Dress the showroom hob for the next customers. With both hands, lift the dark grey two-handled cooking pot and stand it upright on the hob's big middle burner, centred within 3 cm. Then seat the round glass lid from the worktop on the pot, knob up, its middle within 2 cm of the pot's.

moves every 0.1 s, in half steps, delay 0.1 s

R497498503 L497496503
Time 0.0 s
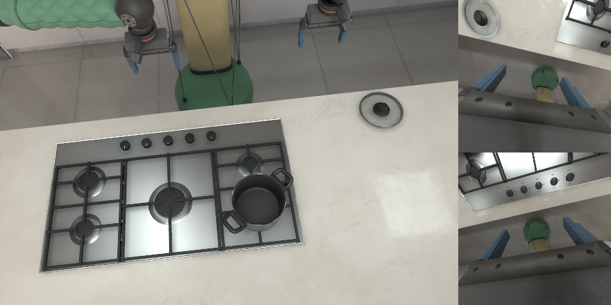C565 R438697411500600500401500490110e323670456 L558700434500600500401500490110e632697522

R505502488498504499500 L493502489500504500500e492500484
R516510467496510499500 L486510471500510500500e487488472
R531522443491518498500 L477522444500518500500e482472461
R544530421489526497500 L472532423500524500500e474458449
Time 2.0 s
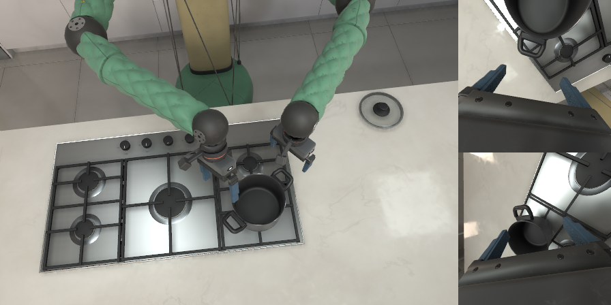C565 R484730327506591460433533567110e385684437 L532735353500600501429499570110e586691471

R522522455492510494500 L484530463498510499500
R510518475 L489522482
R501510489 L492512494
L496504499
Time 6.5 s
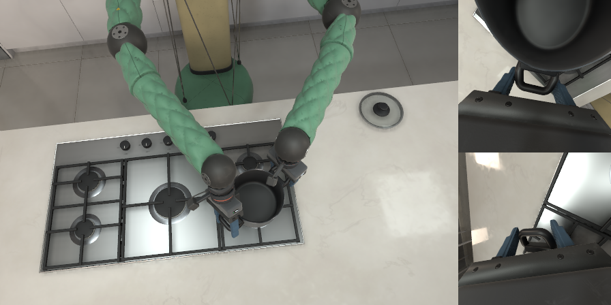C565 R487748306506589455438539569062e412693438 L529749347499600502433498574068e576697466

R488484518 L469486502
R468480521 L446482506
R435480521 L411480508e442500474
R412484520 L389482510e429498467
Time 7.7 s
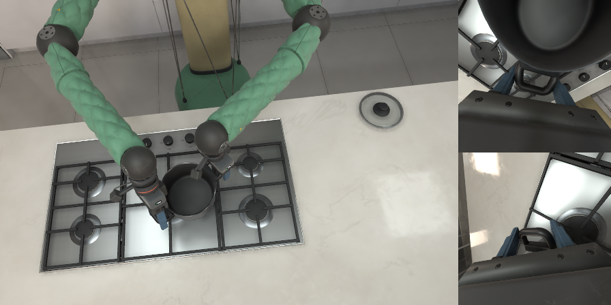C565 R433746312507589455438539568062e358694441 L476747352500600502433499574068e553697456

R422516518 L399512509e404516479
R446528516 L423526507e420520487
R476532512 L453532504e435522490
R494530510 L472532503e449522495
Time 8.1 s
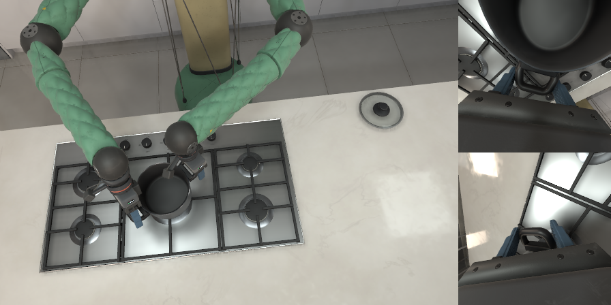C565 R416751314507589455438539568061e344696446 L458752354500600502432499574068e541699453

R506524509 L484522502e458518496
R509514510 L488514501e460512496
R509508510 L488506501
R509510510 L488508501
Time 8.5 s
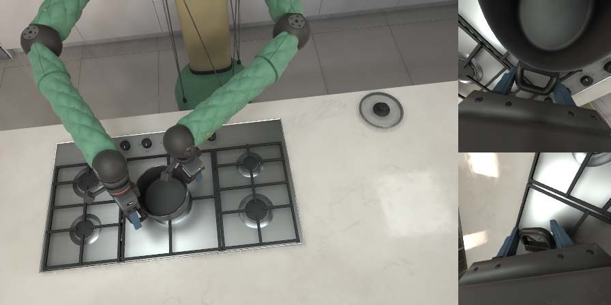C565 R414756314507589454438540567061e342699447 L457757354500600500433500574068e539702453

hold
R510510506
hold
R510510508
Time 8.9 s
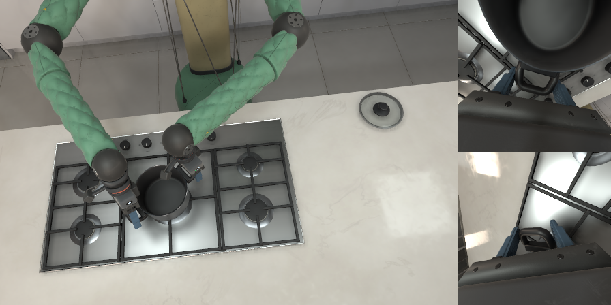C565 R414756314508588454438541567061e342699447 L457757354501600500433501574068e538702453

R510510508505504503540 L490508501500502502540
R510510508507504502540
R508508506505504505540
R501494504503502503500
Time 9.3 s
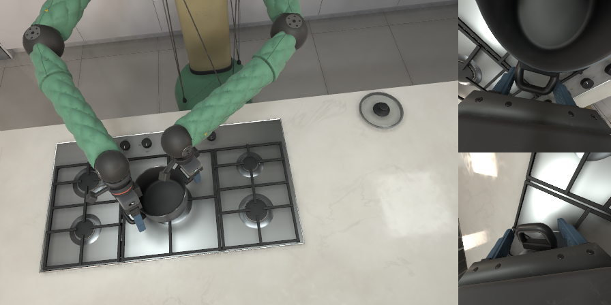C565 R415758314508589455439539568100e343700447 L455758354501600499433501574081e537703452

hold
L502490508
R501490506 L501488506
R497474511 L503472503
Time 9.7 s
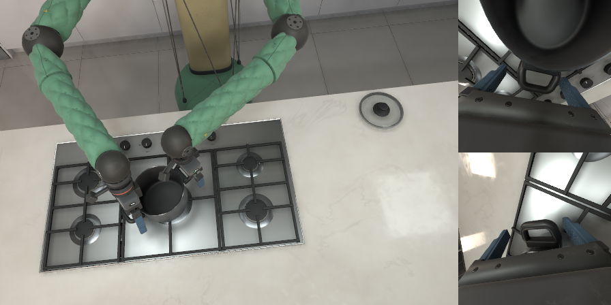C565 R415757315506590456439538569108e343699447 L455758354500600500433500574108e538703452

R493452520 L507450502
R480428534 L523426509
R464420546 L542418520
R441430550 L572440531e552480509
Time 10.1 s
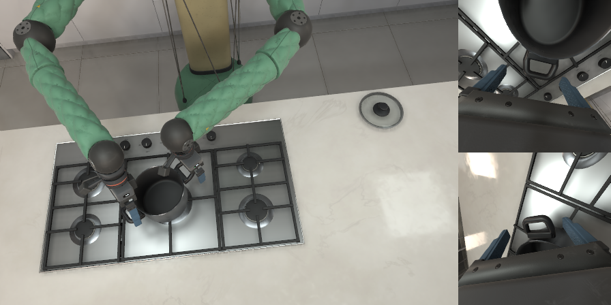C565 R412747319506590456439538569108e338695449 L458747355500600500433500574108e540699452

R422452549 L593480540
R407472547 L606504541
R402480546 L606512541
R400482544 L606514543e579520535
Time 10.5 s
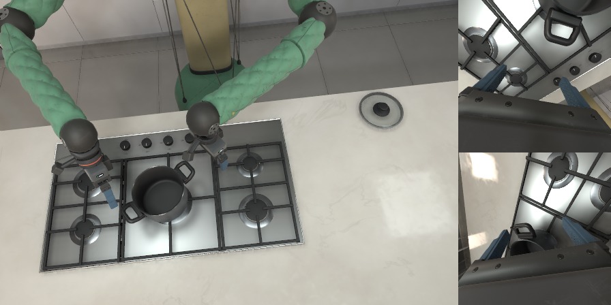C565 R395738329506589456439538569108e321691457 L477743363500600499433501574108e559697458

R406480543 L602510544e575512536
R417482540 L605508545e574510539
R438484532 L604508543
R456488524 L608512542
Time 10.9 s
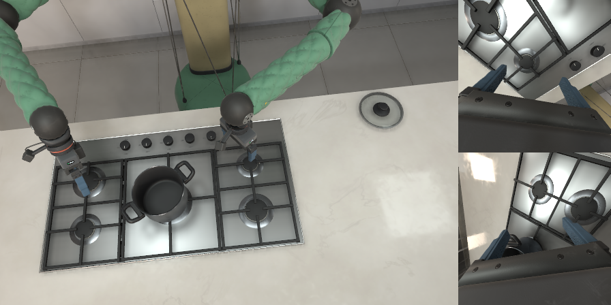C565 R376735338506589456439538569108e305690468 L499745371500600499433501574108e579699467

R473492515 L606512543
R487496507 L604512543e561506546
L604510543
L606508543
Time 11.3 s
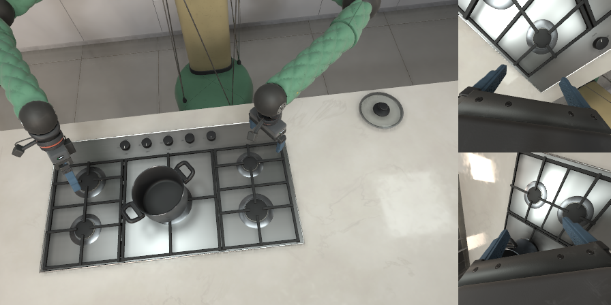C565 R371734340506590456439538569108e300690473 L521748380500600500433500574108e596701479

L602510544
L605510545
R501496504 L602510544e549502554
L606510543e547498554
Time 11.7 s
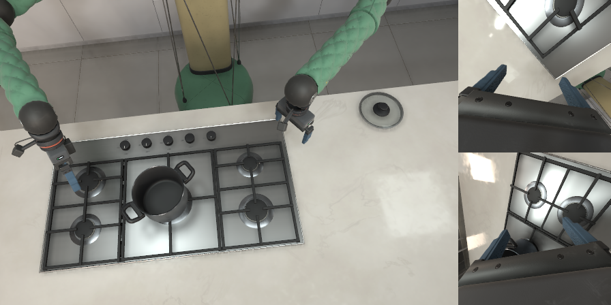C565 R371734340506590456439538569108e300690473 L542751389500600500433500575108e611702493

L602510542
L604510543
L606510543
L604510543
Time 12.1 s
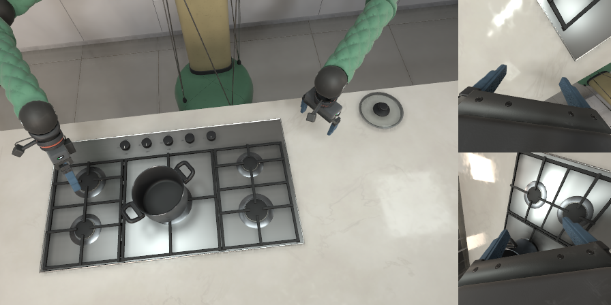C565 R371734340506590456439538569108e300690473 L564754397500600500433500574108e623701508

L602508544e532496552
L602508544e530494552
L602508542e528494553
L602510542
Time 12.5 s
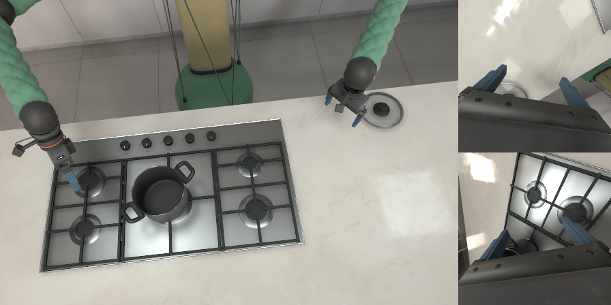C565 R371734340506590456439538569108e300690473 L586756406500600500433500574108e632700523

L604510543
L600510544
L602510544
L600510543
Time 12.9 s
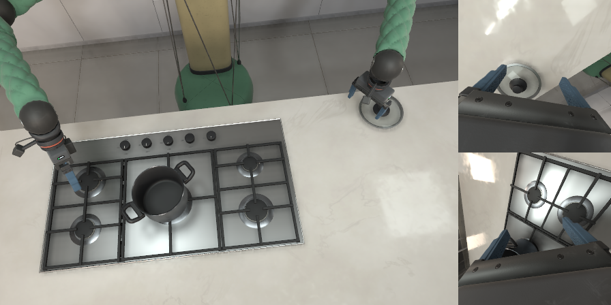C565 R371734340506590456439538569108e300690473 L608759415500600500433500574108e639698537

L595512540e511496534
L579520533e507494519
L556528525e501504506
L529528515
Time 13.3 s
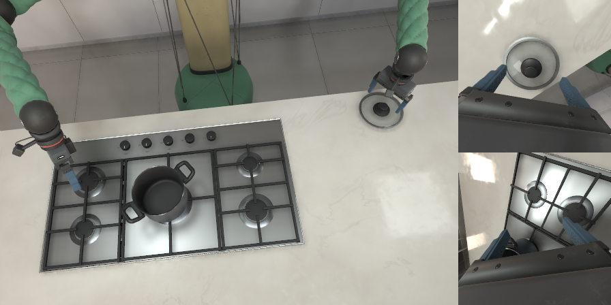C565 R371734340506590456439538569108e300690473 L626764422500600500433500574108e642696547

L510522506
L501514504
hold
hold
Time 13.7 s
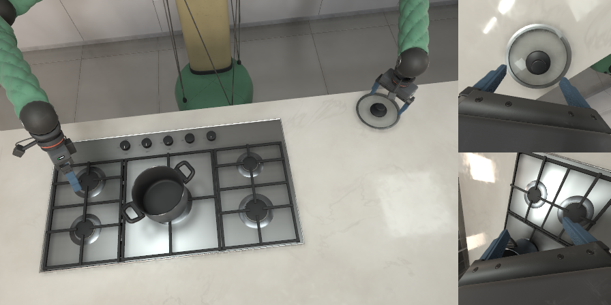C565 R371734340506590456438538569108e300690473 L629768423500600500433500574108e643698549

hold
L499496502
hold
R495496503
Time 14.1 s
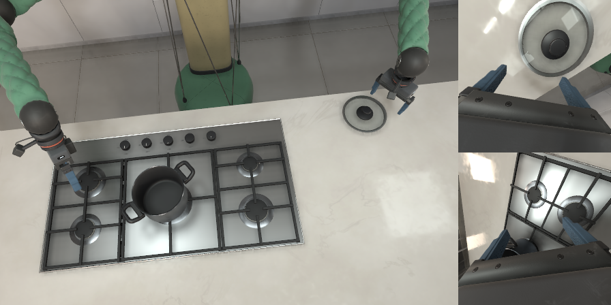C565 R371734340506590456439538569108e300690473 L629768423500600500433500574108e643698549

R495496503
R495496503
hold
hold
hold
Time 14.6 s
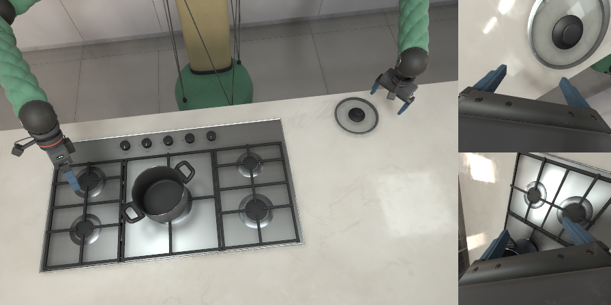C565 R371733340506590456439538569108e300690473 L629768423500600500433500574108e643698549

L479496497500500500460
L457496493500500500460
L435498488500500500464
L422498485
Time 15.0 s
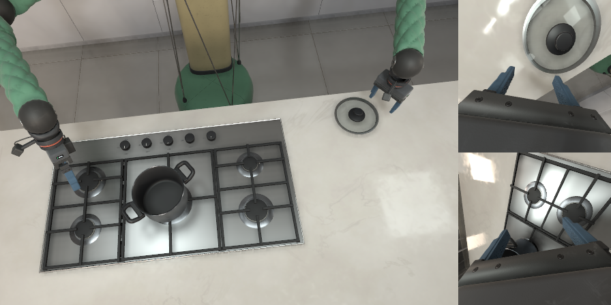C565 R371733340506590456439538569108e300690473 L624768422500600500433500574068e642698548

L415502483
L419508484e481516449
L444522492e483516459
L468534496e486518469
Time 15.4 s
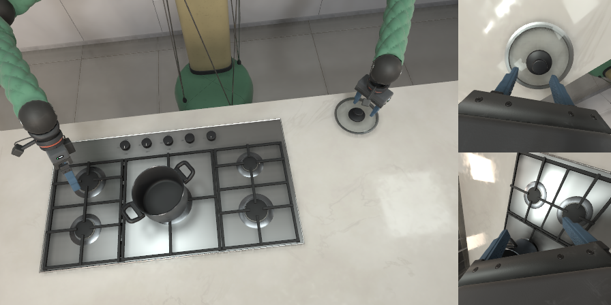C565 R371734340506590456439538569108e300690473 L608770418500600500433500574064e640700542

L488534501e490516476
L496522501
L500506502
L499500502
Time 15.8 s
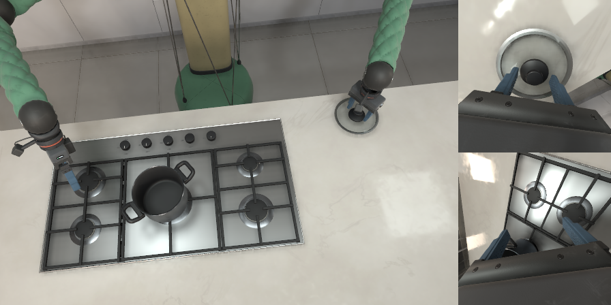C565 R371734340506590456439538569108e300690473 L605776418500600500433500574064e639702539

hold
hold
L499496502500500500460
L499496502500500500460
L499496502500500500460
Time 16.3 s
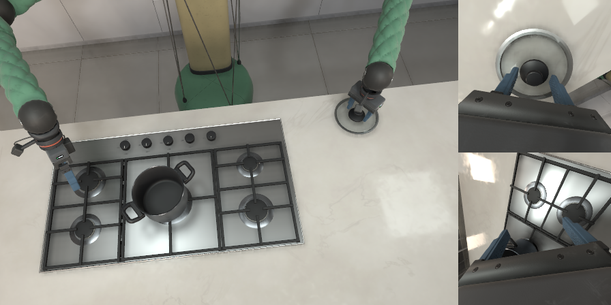C565 R371733340506590456439538569108e300690473 L605777418500600500433500574056e639702539

L499496502500500498466
L499494502
L499478502
L496458501
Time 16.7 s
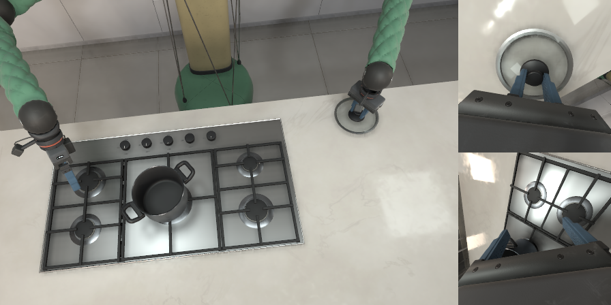C565 R371733340506590456439538569108e300690473 L605777418500600500433500574032e639702539

L484434494
L465424486
L437430473
L416446462
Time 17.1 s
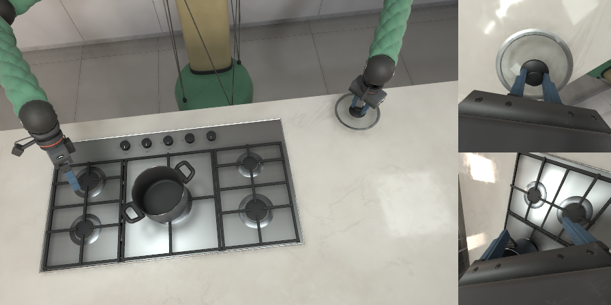C565 R371733340506590456439538569108e300690473 L602766416500600500433500574032e639700538

L402462455e462506415
L399468454e456506410
L400472457e455506414
L400472457e451510413
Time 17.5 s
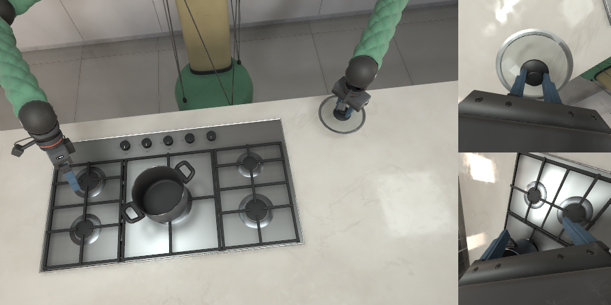C565 R371734340506590456439538569108e300690473 L583758407501600500433500574032e633700525

L400470456e447508413
L400470456e442506412
L400470456e438502411
L399470454e434504414
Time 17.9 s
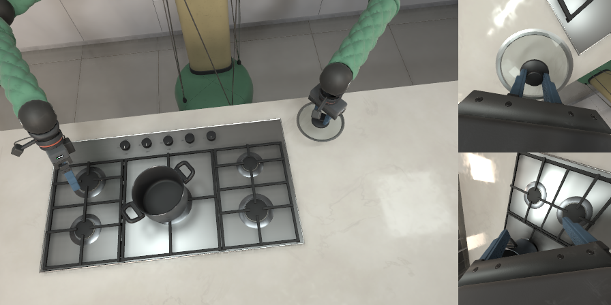C565 R371733340506590456439538569108e300690473 L563753398501600500433500574032e624700509

L400472456e431502415
L399472454e424504414
L400470456e423498419
L402472457e420500421
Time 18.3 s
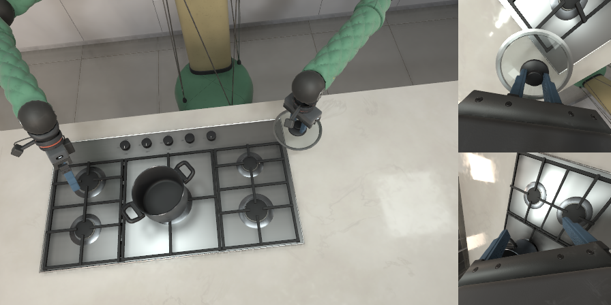C565 R370734340506590456439538569108e300690473 L542747387501600500433500574032e612700493

L402470457e417498424
L402470455e410496424
L404470455e407492427
L404474456e403492430
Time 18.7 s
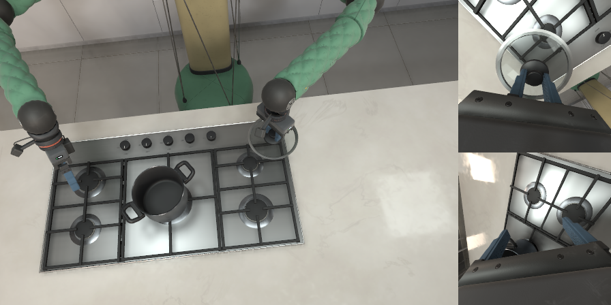C565 R370734340506590456439538569108e300690473 L520742377501600500433500574032e597698479

L404472456e401492435
L402472455e395488436
L402472455
L404476456498500500500
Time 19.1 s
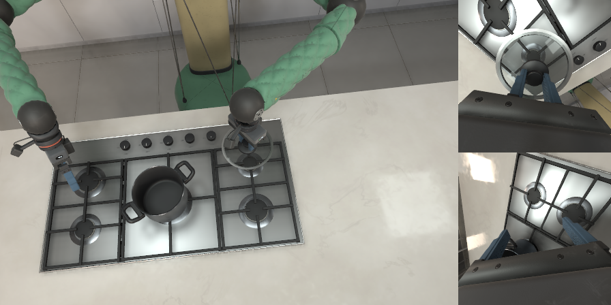C565 R370734340506590456439538569108e300690473 L499737367501600501433500574032e579695467

L402480455
L404486456
L400492456e367492456
L402494457e361486459
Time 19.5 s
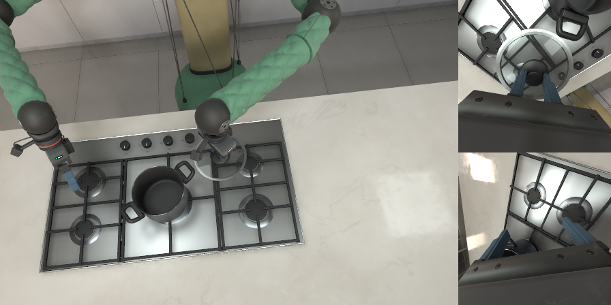C565 R370734340506590456439538569108e300690473 L478734357500600500433500575032e558692457

L400494456e350486464
L402494457e344492472
L402496457e332486479
L405498458
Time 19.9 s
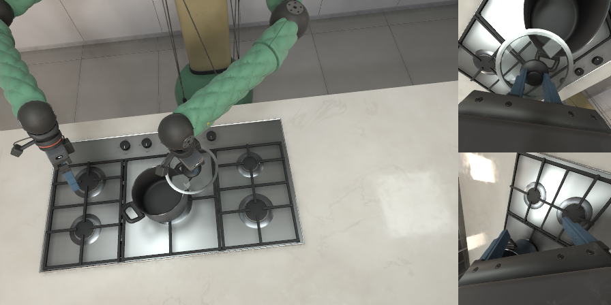C565 R370734340506590456439538569108e300690473 L457734347500600500433500574032e533689450

L412498463
L427502471498500500500
L446512481
L467522494
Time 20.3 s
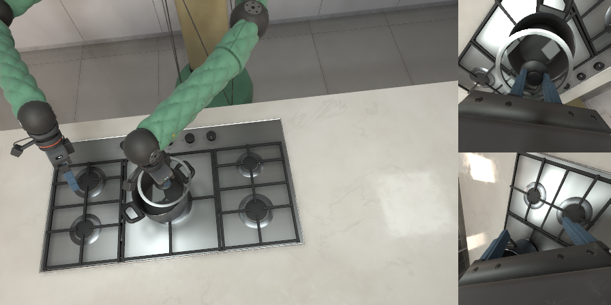C565 R370734340506590456439538569108e300690473 L438735338500600501433500575032e503685449

L488524503500500500500
L501520510
R503496503
L508500515
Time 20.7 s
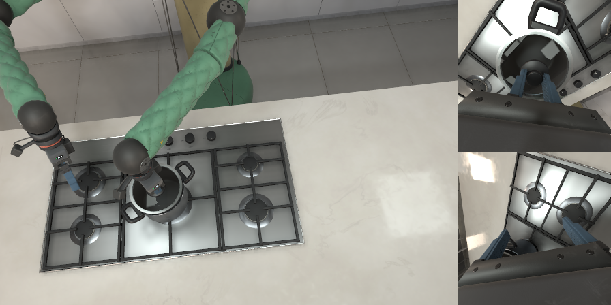C565 R370734340506590456439538569108e300690473 L432740336500600501433500575032e490686451

R503496503
L502494516
hold
L506500517
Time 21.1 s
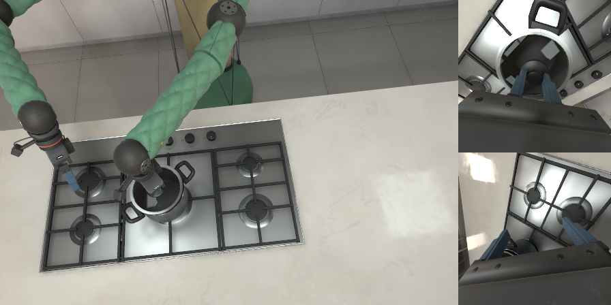C565 R370734340506590456439538569108e300690473 L432741335500600501433500575032e489686451

L508506516
L508510515
L506508515
L504504515
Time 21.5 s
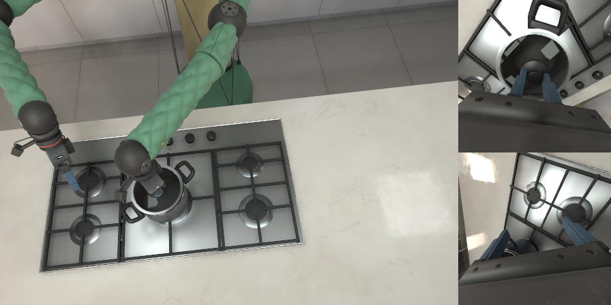C565 R370734340506590456439538569108e300690473 L432742335500600501433500575032e490688451

R501494504 L506502515
R501494504
hold
hold
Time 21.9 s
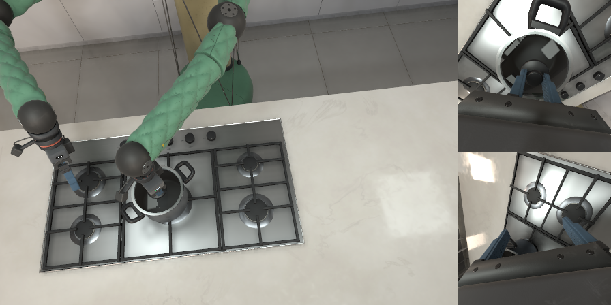C565 R370734340506590456439538569108e300690473 L432744335500600501433500575032e490688451

hold
L506500517500500500538
hold
hold
hold
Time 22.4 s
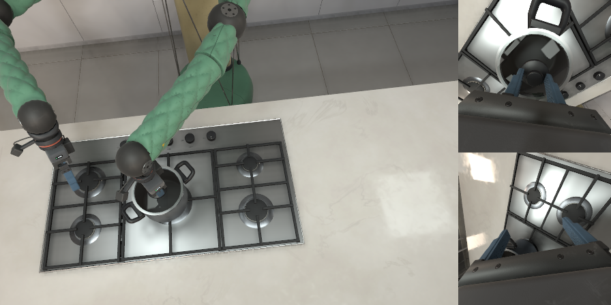C565 R370734340506590456439538569108e300690473 L433744336500600501433500575053e490689451

hold
hold
L506482515
L506460515
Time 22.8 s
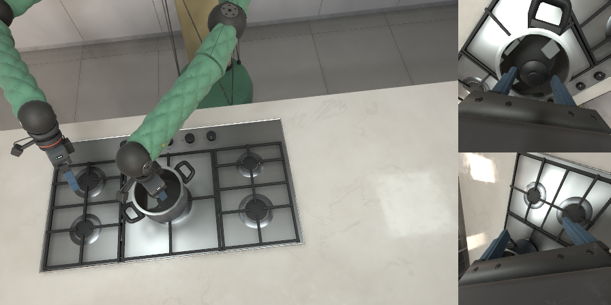C565 R370734340506590456439538569108e300690473 L433744336501600501433500575070e490689451

L511446518
L517448527498500500500
L526452528e520486497
L528452530e516484498
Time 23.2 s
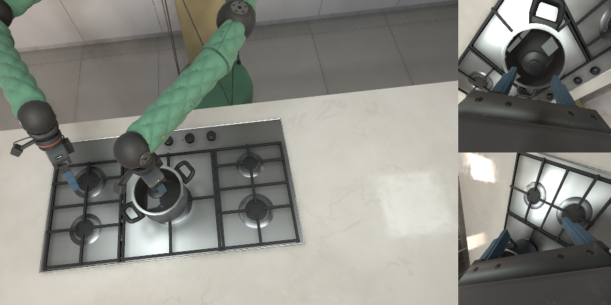C565 R370734340506590456439538569108e300690473 L435735338501600500433501575070e497686450

R502496501 L537446540e540484496
L547446554e568496499
L551448555e566498501
L541458547e542502504
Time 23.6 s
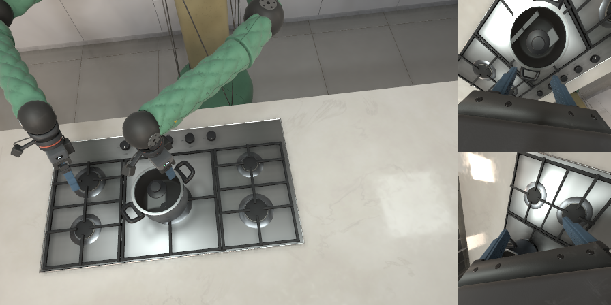C565 R370734340506590456439538569108e300690473 L443724347501600499433501575070e517683449

L529470534e515496502
R500498502 L520480522
L509488512
hold
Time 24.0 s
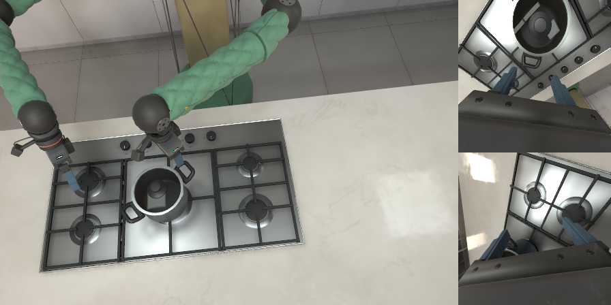C565 R370734340506590456439538569108e300690473 L448719352501600500433501574070e529682450

R503496503
hold
L503496505
R503494503
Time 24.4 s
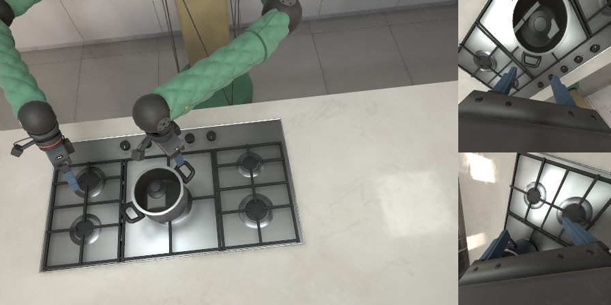C565 R370734340506590456439538569108e300690473 L448719352500600500433500575070e530682450

hold
hold
hold
hold
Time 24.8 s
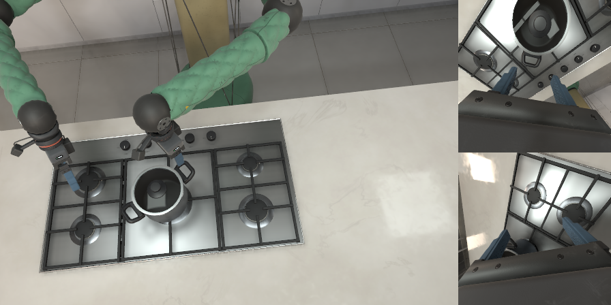C565 R370734340506590456439538569108e300690473 L448719353500600500433500575070e530682450

hold
hold
hold
hold
